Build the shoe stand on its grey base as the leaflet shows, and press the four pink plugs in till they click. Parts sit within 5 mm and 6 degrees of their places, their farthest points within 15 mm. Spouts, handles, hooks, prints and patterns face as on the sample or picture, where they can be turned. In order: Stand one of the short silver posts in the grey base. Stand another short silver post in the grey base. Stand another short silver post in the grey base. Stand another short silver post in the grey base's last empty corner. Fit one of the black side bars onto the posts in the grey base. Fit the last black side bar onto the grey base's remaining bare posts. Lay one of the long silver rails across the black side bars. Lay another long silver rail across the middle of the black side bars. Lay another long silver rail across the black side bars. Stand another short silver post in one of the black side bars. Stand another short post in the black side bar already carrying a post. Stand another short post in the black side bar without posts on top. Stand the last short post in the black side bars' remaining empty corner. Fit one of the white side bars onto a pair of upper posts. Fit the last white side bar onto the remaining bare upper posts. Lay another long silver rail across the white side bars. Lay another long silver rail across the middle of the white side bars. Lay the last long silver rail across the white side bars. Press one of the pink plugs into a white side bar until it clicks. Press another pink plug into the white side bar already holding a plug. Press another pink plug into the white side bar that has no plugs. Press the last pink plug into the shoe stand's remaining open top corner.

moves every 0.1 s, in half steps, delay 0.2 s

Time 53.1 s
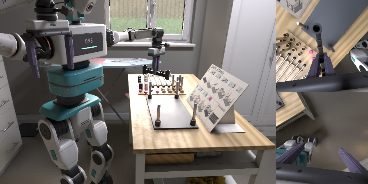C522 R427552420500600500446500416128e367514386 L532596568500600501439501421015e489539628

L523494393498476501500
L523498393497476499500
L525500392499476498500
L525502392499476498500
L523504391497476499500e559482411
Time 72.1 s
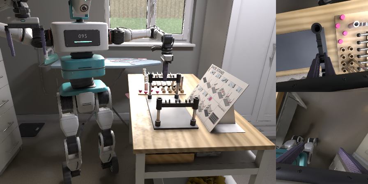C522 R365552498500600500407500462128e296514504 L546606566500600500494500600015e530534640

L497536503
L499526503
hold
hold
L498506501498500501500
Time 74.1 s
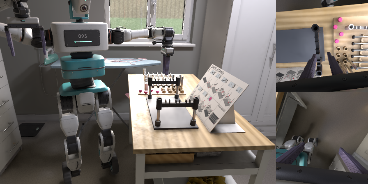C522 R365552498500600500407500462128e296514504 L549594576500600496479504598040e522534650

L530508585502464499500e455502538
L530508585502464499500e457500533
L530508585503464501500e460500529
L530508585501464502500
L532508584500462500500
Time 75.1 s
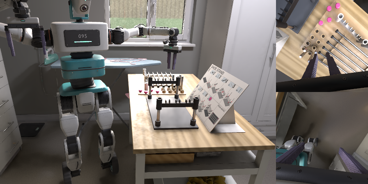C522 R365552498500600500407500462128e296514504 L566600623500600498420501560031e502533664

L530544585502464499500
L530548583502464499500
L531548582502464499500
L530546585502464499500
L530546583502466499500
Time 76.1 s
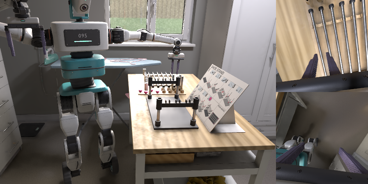C522 R365552498500600500407500462128e296514504 L582623667499600499400499498031e509543660

hold
hold
L502516499
L503534501501500497500
L503544501
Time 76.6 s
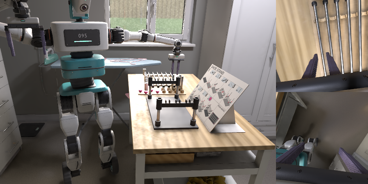C522 R365552498500600500407500462128e296513504 L582625669500600500400500496031e510544660

L500546500
L499540498
L500528500500500500469
L500516500
L500506500
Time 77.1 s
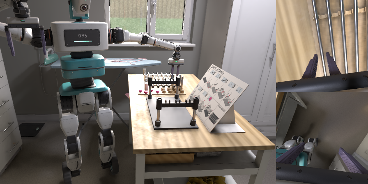C522 R365552498500600500407500462128e296513504 L583636669500600500400500496031e511549658

hold
hold
hold
hold
L500474500
L500444500
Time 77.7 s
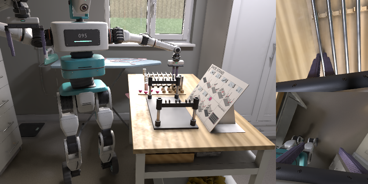C522 R365552498500600500407500462128e296513504 L583637669500600500400500496012e511549658

L499420498
L499406498
L500398500
L498398496
L495408478
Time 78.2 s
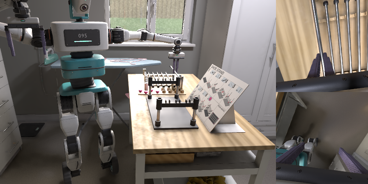C522 R365552498500600500407500462128e296513504 L583615669501600500400501496012e508539661

L493422455
L489446427
L487470406
L484482398
L484484398
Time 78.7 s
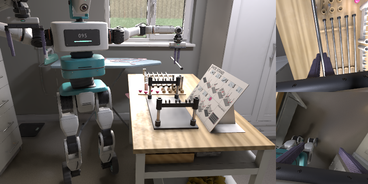C522 R365552498500600500407500462128e296513504 L580597654501600501400501496012e505531662

L484484398
L485482396
L486482398
L486482398e532504478
L486482398498498501500
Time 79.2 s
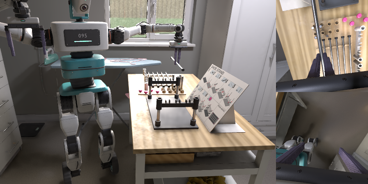C522 R365552498500600500407500462128e296513504 L576592625501600501400501496012e509529660

L486484398
L484488398
L486492398
L486496398
L486498398500500500500
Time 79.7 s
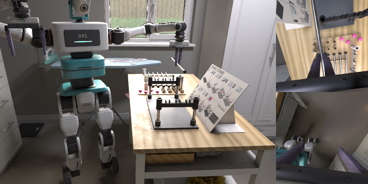C522 R365552498500600500407500462128e296514504 L572588596501600500400501495012e520529651

L485498396
L485500396
L484500398
L484500398
L485502396498498501500
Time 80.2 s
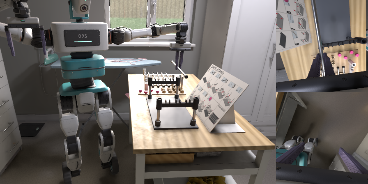C522 R365552498500600500407500462128e296514504 L568588567501600501400501495012e534533633

L486506398
L487514399
L488522401
L487532404e515516420
L488538412
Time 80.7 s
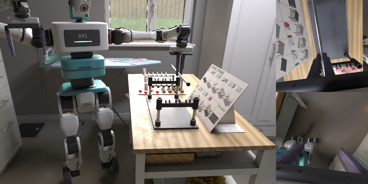C522 R365552498500600500407500462128e296514504 L563591539500600500400500494012e542539609

L492532432499500498500
L492524454
L496512476
hold
hold
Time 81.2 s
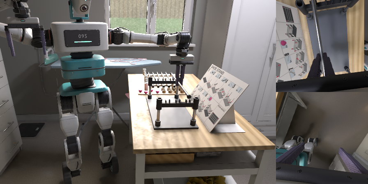C522 R365552498500600500407500462128e296514504 L561598522500600501400500494012e543543594

hold
L500510500
L503522501498500501500
L503524501
L500520500
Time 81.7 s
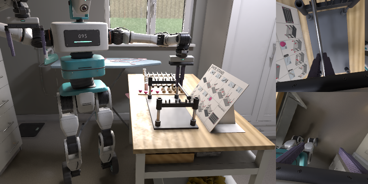C522 R365552498500600500407500462128e296514504 L561601522500600500400500494012e543543595

L500518500
L500520500503500501500
L499524503
L499524503
L500520504
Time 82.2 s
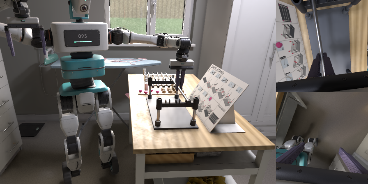C522 R365552498500600500407500462128e296514504 L561606522500600500400500494012e543544595

hold
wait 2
L499508503
L501500502503500501522
hold
L500498500500500500500
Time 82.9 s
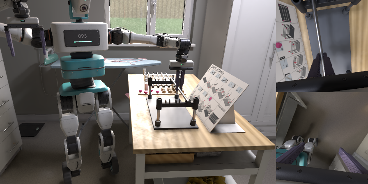C522 R365552498500600500407500462128e296514504 L561606522500600499400500493012e543545595

hold
L500494500
L500474500
L500452506
L502446536
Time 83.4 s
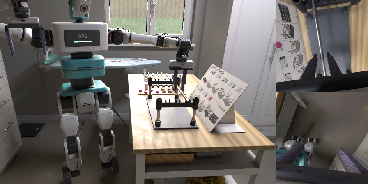C522 R365552498500600500407500462128e296514504 L561605522500600500400500493034e543544595

L504454572502500499497
L506466593
L507480601
L507488601
L507488601
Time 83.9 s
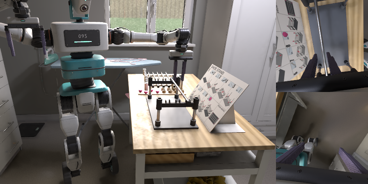C522 R365552498500600500407500462128e296514504 L563593539501600500400501494034e542539613

L508488603
L508492603501502502500e461476583
L506500604e453482582
L505506602e450484574
L507512601
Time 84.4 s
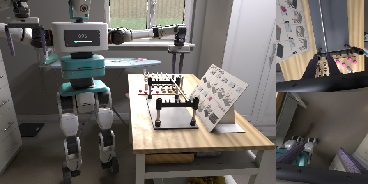C522 R365552498500600500407500462128e296514504 L565590567500600500400500494031e531532637

L509516600
L508518603
L507520601
L507522601e445498546
L507524601e449506540
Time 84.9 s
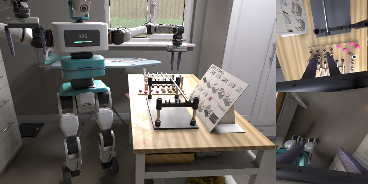C522 R365552498500600500407500462128e296514504 L567594596500600500400500494031e516527654

L508530598
L507534597500502500500
L506538595
L506542593
L506544593
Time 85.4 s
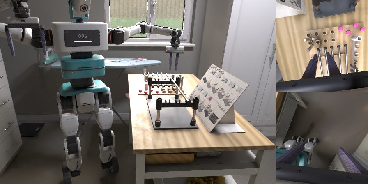C522 R365552498500600500407500462128e296514504 L569602624499600499400499495031e504528663

L507544592
L507544592
L507544592e488524507
L507542590e492530506
L506540584
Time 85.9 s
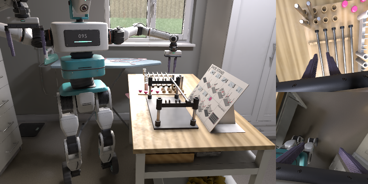C522 R365552498500600500407500462128e296514504 L570615650499600499400499495031e499533666

L504532568
L504522548502502499500
L502510525
hold
L500500500
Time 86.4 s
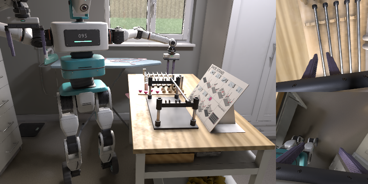C522 R365552498500600500407500462128e296514504 L572624668499600499400499496031e499538666

hold
L500502500
L502516499
L502534499501498497500
L502546499
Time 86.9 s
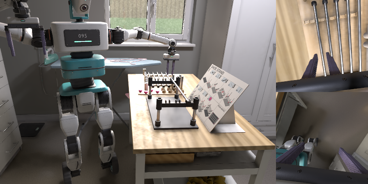C522 R365552498500600500407500462128e296514504 L572625669500600500400500496031e499539666

L500548500
L500540500
L502530499500500500469
L502516499
hold
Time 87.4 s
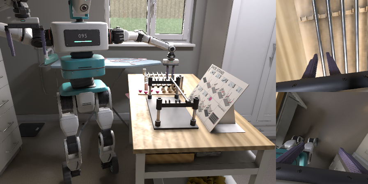C522 R365552498500600500407500462128e296514504 L572637668501600500400501495031e501544665

L498500501
hold
hold
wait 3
L500474500
L500446500
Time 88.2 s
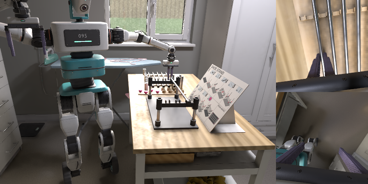C522 R365552498500600500407500462128e296514504 L572637669501600500400501495012e501545665

L500420500
L500404500
L500398500
L500398494
L495406478
